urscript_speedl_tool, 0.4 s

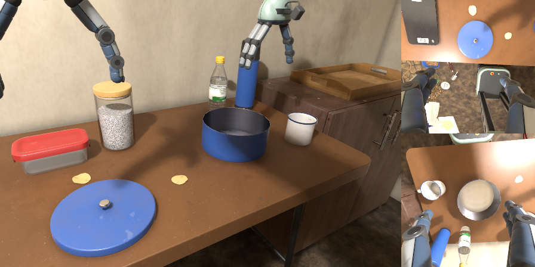R 180 146 703, 0 100 0, -87 0 -49, 126, tips 0 -75 146, 12 74 147, -12 74 147. L -169 98 328, 0 100 1, 87 0 49, 119, tips 0 69 146, 12 -67 147, -12 -67 147. Camera 412, 2 46 89, 100 -4 0

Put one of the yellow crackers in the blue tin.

speedl(in_tool([0.096, -0.184, 0.002, 0.00, 0.00, 0.30]), a=5) # right
rq_move(0) # right
set_thumb([0.000, 0.000, 0.000]) # right
set_index([0.000, 0.000, 0.000]) # right
set_middle([0.000, 0.000, 0.000]) # right
speedl(in_tool([0.147, 0.006, 0.173, 0.01, 0.24, 0.15]), a=5) # left
rq_move(71) # left
set_thumb([0.000, -0.017, 0.001]) # left
set_index([0.000, 0.030, 0.001]) # left
set_middle([0.000, 0.030, 0.001]) # left
